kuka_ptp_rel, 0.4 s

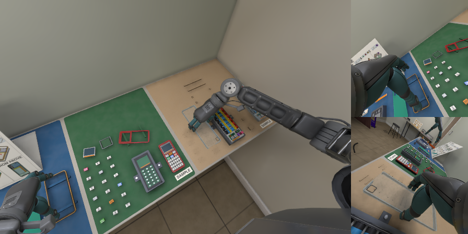R joints -1 45 -17 103 79 -74 -75, 382 -257 851, 0 2 -100, 1 100 2, 72, tips 15 3 124, 24 90 125, 7 90 125, -10 41 58. L joints -31 46 9 142 26 -71 32, 367 313 979, 0 1 -100, -100 0 0, 96, tips 15 12 123, 21 -106 124, 4 -106 125, -13 -107 122. Torso joints 452. Base. Camera 184 50 1499, 39 -30 -87, -51 -86 7

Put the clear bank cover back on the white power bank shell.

R: PTP_REL {A1 -7.42, A2 8.98, A3 11.12, A4 5.07, A5 9.52, A6 -2.79, A7 -1.69}
R: GRIP(57.1)
R: SET_ring({ring_x 0.0, ring_y 0.8, ring_z -1.6})
L: PTP_REL {A1 -0.08, A2 0.03, A3 0.16, A4 0.01, A5 0.10, A6 0.01, A7 -0.06}
